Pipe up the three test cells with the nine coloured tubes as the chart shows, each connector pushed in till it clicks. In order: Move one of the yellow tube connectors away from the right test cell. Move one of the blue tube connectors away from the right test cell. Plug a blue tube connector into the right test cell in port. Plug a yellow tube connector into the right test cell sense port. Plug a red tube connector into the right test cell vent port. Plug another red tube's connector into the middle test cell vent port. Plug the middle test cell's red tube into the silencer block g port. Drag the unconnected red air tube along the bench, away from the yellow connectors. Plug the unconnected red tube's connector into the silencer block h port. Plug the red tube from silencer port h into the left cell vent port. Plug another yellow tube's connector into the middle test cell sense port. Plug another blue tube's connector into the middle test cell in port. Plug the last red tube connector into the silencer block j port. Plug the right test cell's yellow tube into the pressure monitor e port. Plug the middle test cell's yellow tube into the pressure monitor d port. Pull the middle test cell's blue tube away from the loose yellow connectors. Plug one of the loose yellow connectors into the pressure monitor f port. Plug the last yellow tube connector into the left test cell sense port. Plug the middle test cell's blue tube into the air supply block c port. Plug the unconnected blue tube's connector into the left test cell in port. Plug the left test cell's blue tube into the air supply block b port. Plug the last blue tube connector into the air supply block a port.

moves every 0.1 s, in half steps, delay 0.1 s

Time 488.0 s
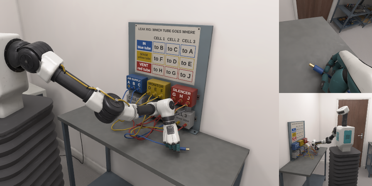C521 R552656464529595515493518402000t518537606i519555608m507545563r490543557l478541551e472589440

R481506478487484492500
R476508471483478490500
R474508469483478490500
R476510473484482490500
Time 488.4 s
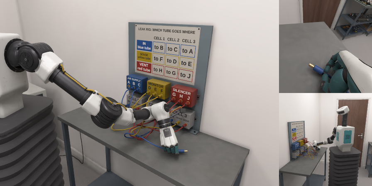C521 R548658458534594508508505400000t518537606i519555608m507545563r490543557l478541552e470590430

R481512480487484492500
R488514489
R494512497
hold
